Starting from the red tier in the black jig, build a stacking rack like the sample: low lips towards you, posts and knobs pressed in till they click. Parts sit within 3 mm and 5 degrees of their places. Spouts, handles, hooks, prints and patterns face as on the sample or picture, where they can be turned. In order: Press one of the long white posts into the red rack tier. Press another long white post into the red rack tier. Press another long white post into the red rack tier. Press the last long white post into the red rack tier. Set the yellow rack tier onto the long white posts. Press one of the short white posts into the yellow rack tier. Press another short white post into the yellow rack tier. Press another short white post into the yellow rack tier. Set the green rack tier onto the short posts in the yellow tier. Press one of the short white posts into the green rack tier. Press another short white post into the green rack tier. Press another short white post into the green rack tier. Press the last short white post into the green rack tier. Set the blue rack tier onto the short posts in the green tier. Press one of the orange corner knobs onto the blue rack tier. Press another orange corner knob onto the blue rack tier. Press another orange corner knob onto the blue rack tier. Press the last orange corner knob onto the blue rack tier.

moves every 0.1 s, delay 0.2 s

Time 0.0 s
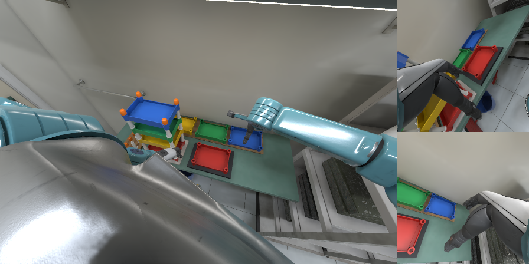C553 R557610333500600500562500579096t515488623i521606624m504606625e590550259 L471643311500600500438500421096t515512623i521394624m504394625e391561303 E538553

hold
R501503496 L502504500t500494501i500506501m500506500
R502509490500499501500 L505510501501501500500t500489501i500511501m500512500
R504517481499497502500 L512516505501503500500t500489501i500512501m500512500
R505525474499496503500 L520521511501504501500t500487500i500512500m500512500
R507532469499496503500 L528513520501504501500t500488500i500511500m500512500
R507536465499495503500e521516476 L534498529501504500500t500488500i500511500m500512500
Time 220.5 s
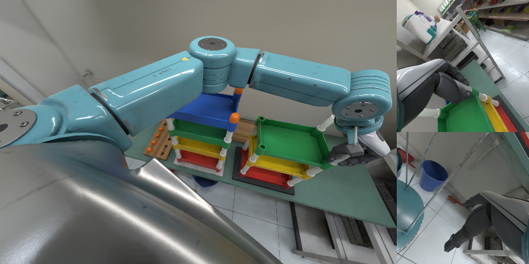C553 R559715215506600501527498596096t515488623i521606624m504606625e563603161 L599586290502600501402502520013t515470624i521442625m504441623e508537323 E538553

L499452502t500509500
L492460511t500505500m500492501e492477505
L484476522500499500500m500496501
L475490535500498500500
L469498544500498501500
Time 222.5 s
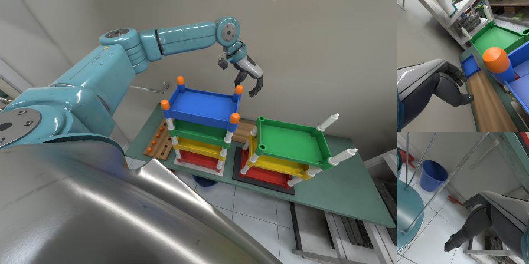C553 R559715215506600501527498596096t515488623i521606624m504606625e563603161 L543582362502600500400502508034t515478624i522428625m504429625e449541345 E538553

L462524535500497500500
L461525533500497500500
L460526532501496501500e483507496
L460527530501495501500e485506496
L459528528501495500500e485508495
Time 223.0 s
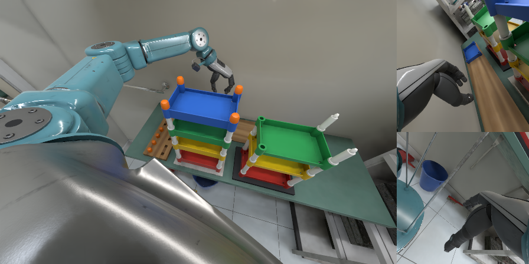C553 R559715215506600501527498596096t515488623i521606624m504606625e563603161 L524594380502600500400502503034t515478624i522428625m504429625e440546343 E538553

L458529525501496500500
L457530523502495500500
L457530521502494500500
L455530519502494501500
L453529516502494501500
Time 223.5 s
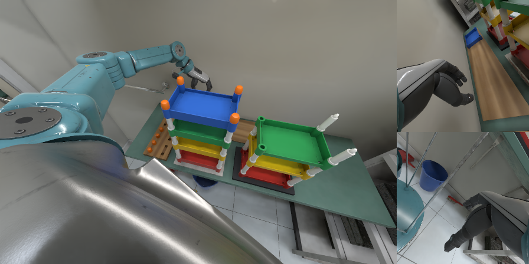C553 R559715215506600501527498596096t515488623i521606624m504606625e563603161 L502609394502600503400502494034t515478624i522428625m504429625e432551341 E538553

L451527513502493501500
L449523509503492501500
L449519506504492501500
L452515502504492501500e475496489
L458512499503493501500
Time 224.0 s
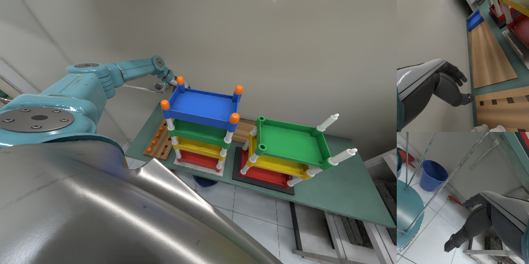C553 R559715215506600501527498596096t515488623i521606624m504606625e563603161 L477624402500600507402501482034t515478624i522428625m504429625e424555336 E538553

L469510498502495500500
L481510498502496500500
L491507499
hold
hold
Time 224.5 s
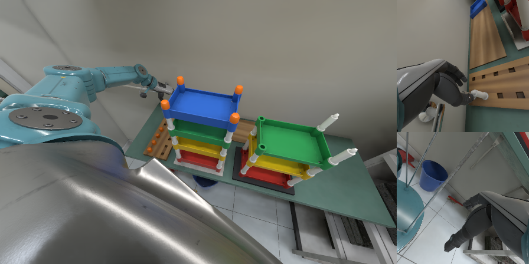C553 R559715215506600501527498596096t515488623i521606624m504606625e563603161 L457630403499599512404502471034t515478624i522428625m504429625e414554331 E538553

hold
L501515501t500495500i500504500m500504500
L502530501
L502537501t500495500m500504500
L501535500t500496500i500504500m500504500
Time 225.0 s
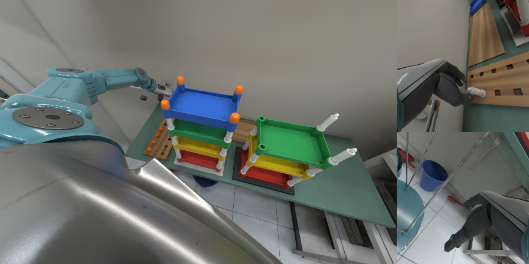C553 R559715215506600501527498596096t515488623i521606624m504606625e563603161 L457635403498599512405502470030t515476624i522430625m504431625e415556331 E538553

L500528499t500496500i500504500m500504500
L500519500i500504500m500504500
L500510501t500497500i500504500m500505500
L500505500t500497500i500504500m500504500
Lt500496500i500504500m500505500
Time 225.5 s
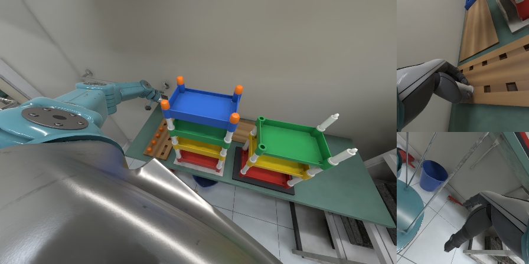C553 R559715215506600501527498596096t515488623i521606624m504606625e563603161 L457649403498599512405502470019t516470624i522436625m504437625e424567332 E538553

Lt499499500i500504500m500504500
Lt499501500i500504500
L500499500t500497499i499501499m500500499
L500492500t501490497i499503498m500501499
L501483500t502484496i499506498m500503499
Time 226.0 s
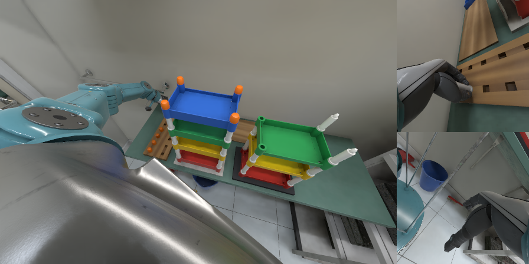C553 R559715215506600501527498596096t515488623i521606624m504606625e563603161 L457650403498599512405502470013t515469625i521441625m504442625e424567332 E538553

L511475499499500500500t502485496i500508498m501504499
L523472499t501487496m501505498e492479504
L535469498499501500500i499510496m501506497e497478506
L542467497
L546466495499501500500i499509497
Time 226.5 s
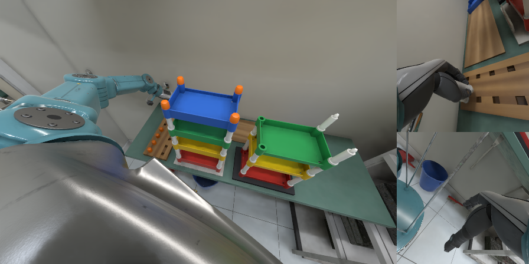C553 R559715215506600501527498596096t515488623i521606624m504606625e563603161 L466637402498599511404501470010t516465624i522440625m504441625e420558334 E538553

L546466495498500499500
L546467494498500499500
L547467493
L547467491499501500500
L546467490
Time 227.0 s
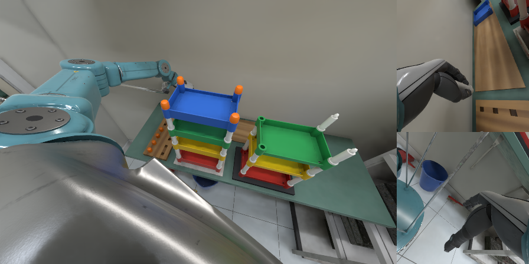C553 R559715215506600501527498596096t515488623i521606624m504606625e563603161 L490619399498600509404501471010t516466624i521441625m504442625e424551338 E538553

L545466488499501499500e518487509
L544466486
L542466484
L542467481499501500500
L541467477
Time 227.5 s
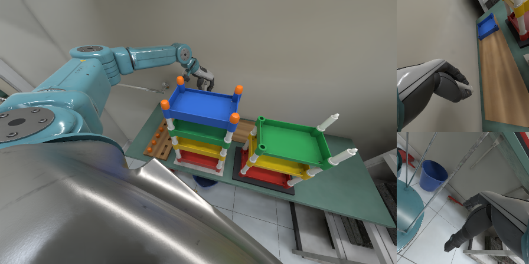C553 R559715215506600501527498596096t515488623i521606624m504606625e563603161 L512603393499600508404501473010t516466624i521441625m504442625e432546341 E538553

L540469473
L538471469501501499500e517486504
L536474465
L534477461
L532482457500501500500
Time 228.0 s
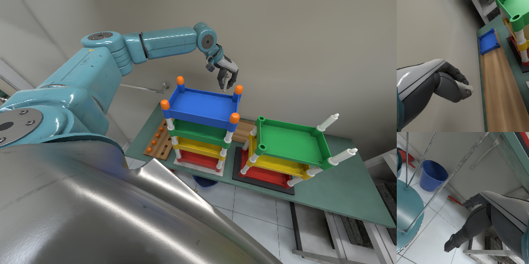C553 R559715215506600501527498596096t515488623i521606624m504606625e562603161 L533586379500600508403502474010t516466624i521441625m504442625e442540344 E538553

L531486454501501500500
L529489452e523491501
L528492451501501499500e524490500
L526495451
L523500454501501500500
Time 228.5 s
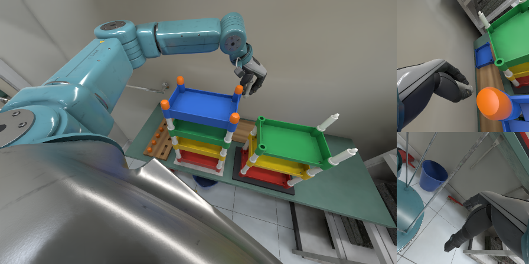C553 R559715215506600501527498596096t515488623i521606624m504606625e563603161 L551578353500599510403502475010t516466624i521441625m504442625e455534345 E538553

L519503460
L513506471
L508508481
L504506491
hold
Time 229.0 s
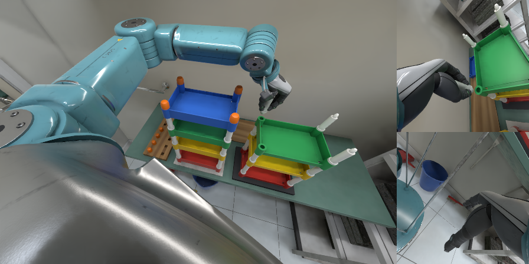C553 R559715215506600501527498596096t515488623i521606624m504606625e562603161 L560580334500599511403503476010t516466624i521441625m504442625e466534344 E538553

hold
L499500500501500499500
hold
L500500500500500500500
hold
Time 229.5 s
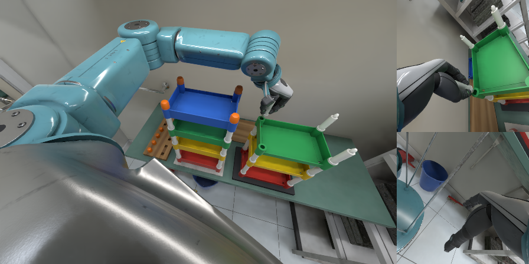C553 R559715215506600501527498596096t515488623i521606624m504606625e563603161 L560580333501599512403504476010t516466624i521441625m504442625e467535344 E538553

hold
L500497501498499502500
L499494502496498503500
L500494503494496505500
L501496502492495506500
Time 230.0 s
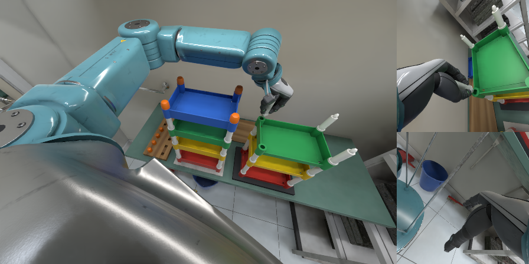C553 R559715215506600501527498596096t515488623i521606624m504606625e563603161 L560580334499600510403501475010t516466624i521441625m504442625e467534344 E538553

L501501501493496505500
L501506500495497503500
hold
L500502500
hold
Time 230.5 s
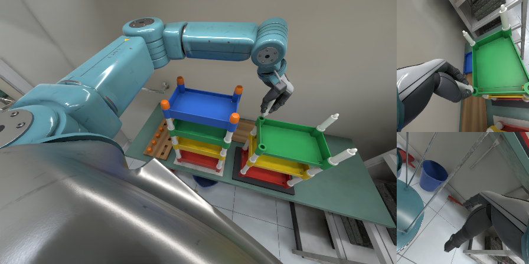C553 R559715215506600501527498596096t515488623i521606624m504606625e563603161 L560580334490600498405490469010t516466624i521441625m504442625e471534343 E538553

hold
L499503499503500498500
L498507498507500494500
L498510498508500494500
L500510499
L501510500501500499500
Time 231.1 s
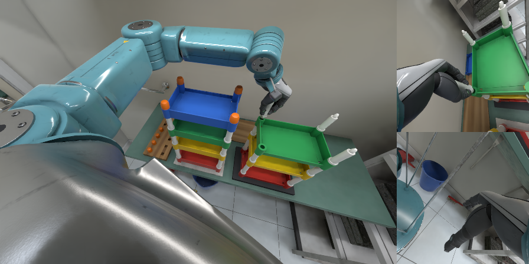C553 R559715215506600501527498596096t515488623i521606624m504606625e562603161 L560582334496600505405497469010t516466624i521441625m504442625e469535344 E538553

L501510501
L500511501
L500512501
L500515500
L499517500t502486496m500503499
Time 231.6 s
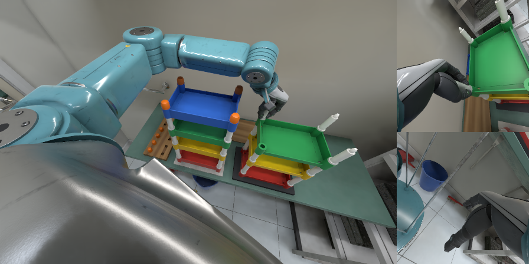C553 R559715215506600501527498596096t515488623i521606624m504606625e563603161 L561586334498600507405500469010t515467624i521442625m504443624e468538344 E538553

L499518500
L498519500
hold
L498519500
hold
hold
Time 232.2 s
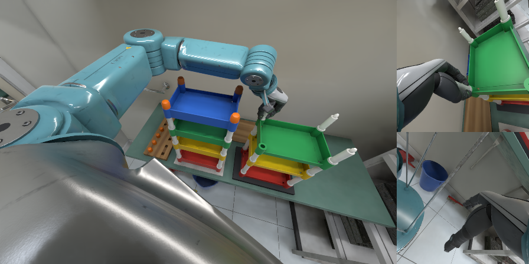C553 R559715216506600501527498596096t515488623i521606624m504606625e563604162 L561587334500600508405502469009t515468624i521443624m504444623e468539345 E538553

L498511500t501492498i500503499m500501500
L498503500t500501500i500501500m500501500
L499501500i500499500m500499500
L499498500t500502500i500499500m500499500
L499490500t500502500i500498500m500498500
L499480500t500503500i500498500m500497500
L500464500t500508500i500490500m500489501
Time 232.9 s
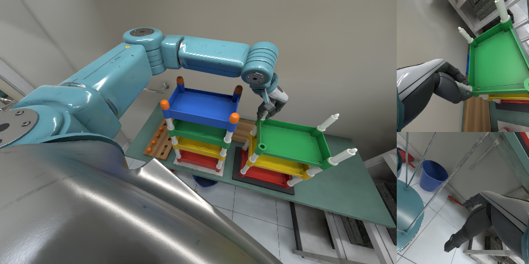C553 R559715215506600501527498596096t515488623i521606624m504606625e563603161 L560586333497600507405500469014t515470624i521441625m504442623e468537344 E538553

L499454502t500507500i500490500m500489501
L494465514499500501500i500491501m500491502e493481500
L487486528498500502500
L480502541498499503500m500498501
L476510547498499503500
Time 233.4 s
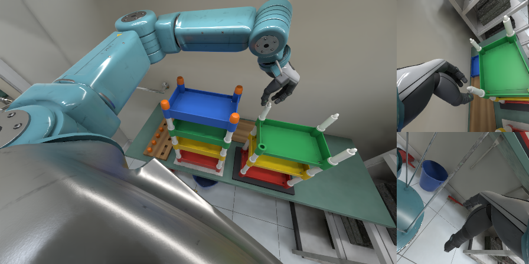C553 R559715215506600501527498596096t515488623i521606624m504606625e562603161 L559569336497600506405499469031t515477624i521431625m504431625e467530344 E538553

L473514548497499503500m500499500
L472516547497498503500
L472519545498498503500e480507500
L471521543499498503500
L469524541499497502500
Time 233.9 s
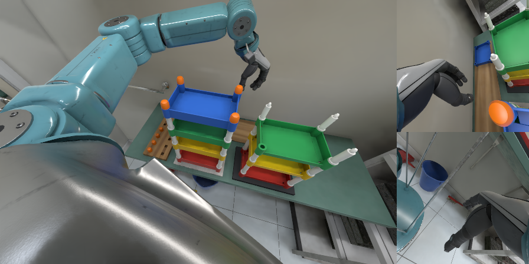C553 R559715215506600501527498596096t515488623i521606624m504606625e563603161 L545575361491600501406492467034t515478624i521429626m504429626e454534345 E538553

L468527539499496502500
L467529535500495502500
L466531531501495502500
L464534527501494501500
L463535524502493500500
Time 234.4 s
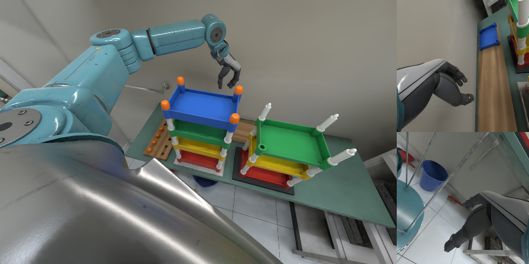C553 R559715215506600501527498596096t515488623i521606624m504606625e563604161 L528589382487599498409488461034t515478624i521429626m504429626e445541345 E538553

L463537521502493500500e478509495
L462538518503493501500
L461538515504492501500
L460538513504492500500
L460537512505491499500
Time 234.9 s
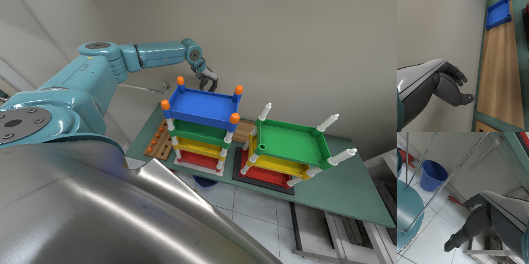C553 R559715215506600501527498596096t515488623i521606624m504606625e562604161 L507609394486599501415488449034t515478624i521429626m504429626e433547342 E538553

L459536511505490499500
L457533511507490499500
L454529513508490499500
L452520517510489499500
L453511521512488499500
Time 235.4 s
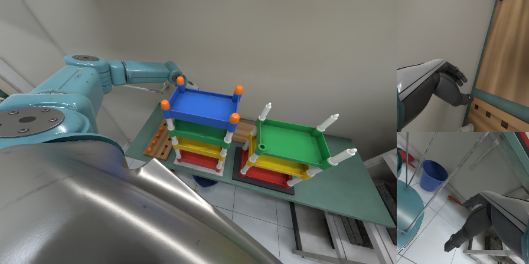C553 R559715215506600501527498596096t515488623i521606624m504606625e562604161 L488626400487599507424495436034t515478624i521429626m504429626e424551338 E538553

L459502523513489499500
L465496522512491500500
L475496518509494500500
L485499512506496500500
L493501507
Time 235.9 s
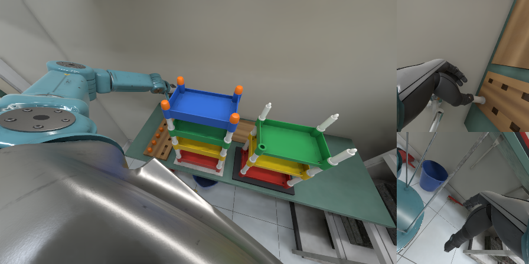C553 R559715215506600501527498596096t515488623i521606624m504606625e563604161 L465631411486596525438510423034t515478624i521429626m504429626e415553332 E538553

hold
hold
hold
L500517498t500495500i500506500m500505500
L499533498
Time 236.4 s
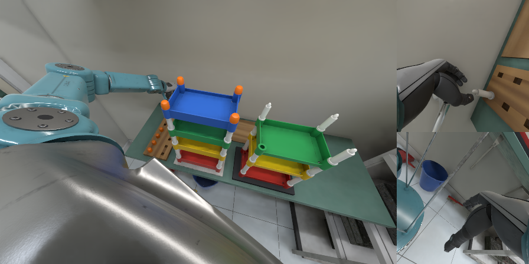C553 R559715215506600501527498596096t515488623i521606624m504606625e563604161 L460630415485594529440515421034t515478624i521429626m504429626e414553332 E538553

L499540499t500495500i500506500m500506500e515520503
L500535500t500495500i500506500m500506500
L501525500t500496500i500506500m500506500
L500516499t500496500i500506500m500506500
L499508500t500496500i500506500m500506500
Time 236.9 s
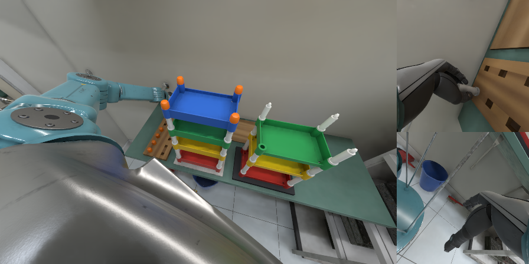C553 R559715215506600501527498596096t515488623i521606624m504606625e562603161 L460646414485595529440514421020t515472624i521437626m504436626e420561333 E538553

L500504500t500495500
Lt500499499i500502499m500501499
Lt500494498i499505498m500502499
Lt501489497i499508497m500503498
Lt501485496i499510497m500504498
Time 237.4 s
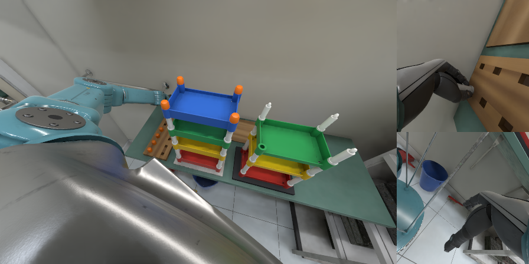C553 R559715215506600501527498596096t515488623i521606624m504606625e562603161 L460649414485594529440515421012t515469624i521442626m504442625e422564333 E538553

hold
Lt502486496i499511496m501505498
hold
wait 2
L499501501
hold
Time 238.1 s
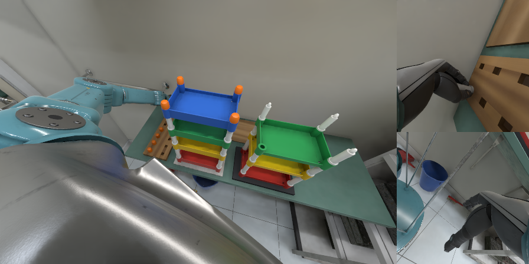C553 R559715215506600501527498596096t515488623i521606624m504606625e563603161 L460649414485594529440515421010t515468624i521443626m504442625e422564333 E538553

hold
L500498501
L500494500
L500490501
L501486500
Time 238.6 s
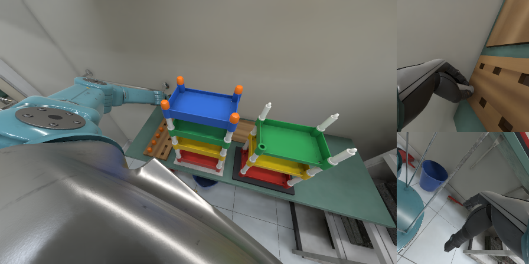C553 R559715215506600501527498596096t515488623i521606624m504606625e563603161 L460649414485595529440514421010t515468624i521443626m505442625e421564333 E538553

L509481494497503500500
L518477487492506501500
L528473482489507501500
L536471479487509501500
L541469479488509502500
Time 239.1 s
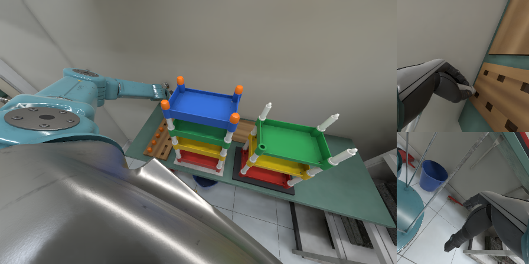C553 R559715215506600501527498596096t515488623i521606624m504606625e563603161 L465639411485596523436509424010t515468624i521443626m505442625e419554335 E538553

L542467482490509502500
L542465486493508501500
L541463488494507501500e514487508
L540462489496506501500e517486509
L540461489497505501500
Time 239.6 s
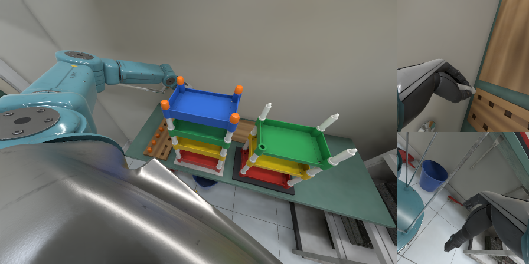C553 R559715215506600501527498596096t515488623i521606624m504606625e563603161 L485624401485598509426495433010t515468624i521443626m505442625e423548338 E538553

L539461489498505501500
L538461488499505500500
L537461486499505500500
L536460484500504500500
L535461481500504500500
